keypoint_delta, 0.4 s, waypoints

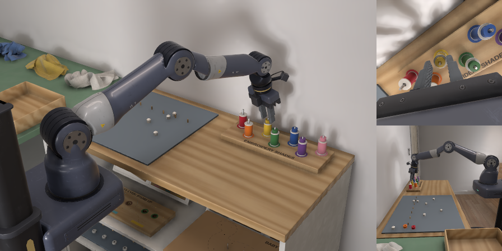R 256 917 1608, 21 97 13, 57 -1 -82, 31. Base. Camera 1009, -1 51 86, 100 3 0

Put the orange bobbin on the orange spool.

R450470530 B500500500
